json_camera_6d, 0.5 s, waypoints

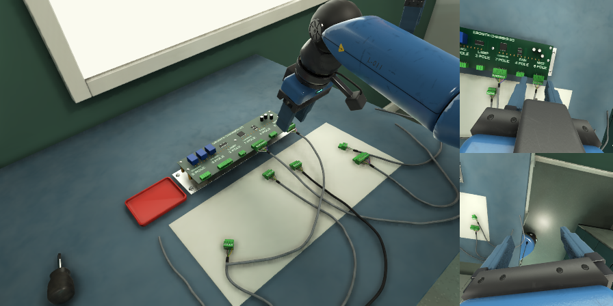R 384 -270 675, 8 74 67, 52 -61 60, 94. L 129 -71 657, -13 52 84, 78 -47 41, 39. Camera 459, -9 -74 -67
{"right": {"position": [0.384, -0.270, 0.675], "rotation": [-0.852, -0.299, 0.430, 0.517, -0.608, 0.602], "gripper": 0.094}, "left": {"position": [0.129, -0.071, 0.657], "rotation": [-0.609, -0.712, 0.349, 0.782, -0.467, 0.412], "gripper": 0.039}}

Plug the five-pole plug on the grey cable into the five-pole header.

{"right": {"position": [0.384, -0.270, 0.675], "rotation": [-0.852, -0.299, 0.430, 0.517, -0.609, 0.602], "gripper": 0.094}, "left": {"position": [0.088, -0.015, 0.594], "rotation": [-0.625, -0.709, 0.326, 0.766, -0.478, 0.429], "gripper": 0.049}}
